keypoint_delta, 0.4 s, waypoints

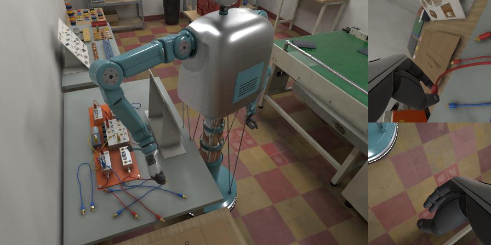R 522 1191 1289, 60 70 -39, -37 67 64, 25, tips 15 27 124, 21 67 125, 4 67 126. L -76 874 612, 41 91 0, -18 8 98, 2, tips 12 -34 124, 16 -58 125, 7 -45 64. Base. Camera 1795, 1 67 75, 100 -2 0

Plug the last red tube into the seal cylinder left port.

R500500500501497497498503502t500500500i500500500m500500499 L506473522448514511460515526t502493498i502506498m500500500 B500500500
